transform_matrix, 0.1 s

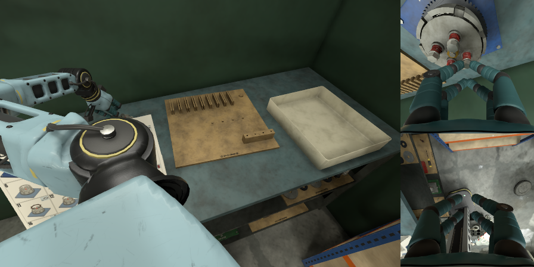R 434 -258 274, 0 0 -100, -30 -96 0, 15, tips 19 -16 131, 19 15 131, -19 16 131, -19 -16 131. L 87 737 123, 25 28 -93, -73 68 1, 7, tips 19 11 129, 19 -12 131, -19 -5 128, -19 5 128. Base. Head 58 49. Camera 92 68 641, 34 56 -75, 85 -52 0
right matrix: 0.955 -0.296 0.002 0.434 -0.296 -0.955 -0.002 -0.258 0.003 0.002 -1.000 0.274; gripper: 0.015; thumb: 0.019 -0.016 0.131; index: 0.019 0.015 0.131; middle: -0.019 0.016 0.131; ring: -0.019 -0.016 0.131
left matrix: -0.637 -0.729 0.252 0.087 -0.674 0.685 0.277 0.737 -0.374 0.007 -0.927 0.123; gripper: 0.007; thumb: 0.019 0.011 0.129; index: 0.019 -0.012 0.131; middle: -0.019 -0.005 0.128; ring: -0.019 0.005 0.128
base: 0.000 0.000 0.000
head: 1.020 0.850

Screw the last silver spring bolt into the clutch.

right matrix: 0.955 -0.297 0.003 0.434 -0.297 -0.955 -0.002 -0.259 0.003 0.001 -1.000 0.274; thumb: 0.019 -0.016 0.130; ring: -0.019 -0.015 0.130
left matrix: -0.920 -0.082 0.383 0.093 -0.074 0.997 0.036 0.728 -0.385 0.004 -0.923 0.125; gripper: 0.000; thumb: 0.019 -0.008 0.121; index: 0.019 0.020 0.111; middle: -0.019 0.019 0.112; ring: -0.019 -0.018 0.113
head: 1.019 0.850
